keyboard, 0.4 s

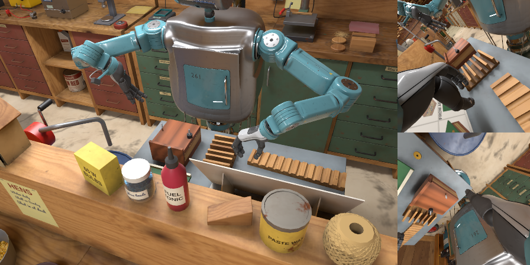R -219 577 937, 93 32 -17, -17 81 56, 29, tips 55 104 74, 27 144 97, 4 153 102. L 123 732 745, 0 100 0, 92 0 -39, 34, tips 15 -22 124, 24 -71 125, 6 -72 125. Base. Camera 835, -4 64 77, 100 6 0

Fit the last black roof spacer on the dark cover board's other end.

R> a8 r14 w18 L> d75 f21 s49 q4
